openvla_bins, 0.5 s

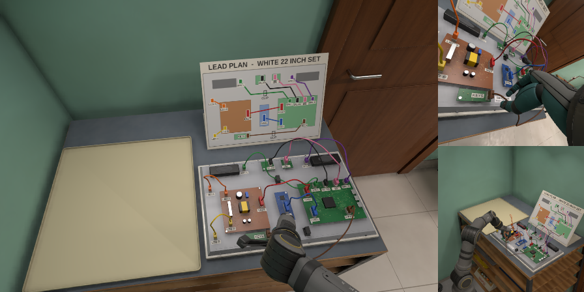R 153 228 661, 0 59 81, 49 -70 52, 5, tips 13 26 105, 13 52 105, 5 37 63. Base. Camera 1601, 0 -59 -81

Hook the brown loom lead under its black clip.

128 128 127 128 128 128 0 128 132 128 129 124 128 128 128 128 128 128 128
